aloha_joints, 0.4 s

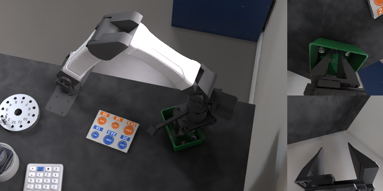R joints -15 -60 155 30 78 38, 283 -297 116, 83 -1 -55, 41 69 60, 75. L joints -2 29 92 59 90 42, 417 284 16, -1 0 -100, -69 72 0, 23. Camera 548 -248 1269, -19 42 -89, 92 40 -1
[-0.039, 0.511, 1.601, 1.034, 1.570, 0.728, 0.31, -0.261, -1.052, 2.700, 0.521, 1.367, 0.660, 1.00]

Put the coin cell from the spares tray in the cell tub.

[-0.039, 0.514, 1.603, 1.031, 1.570, 0.728, 0.51, -0.261, -1.052, 2.700, 0.521, 1.367, 0.660, 1.00]
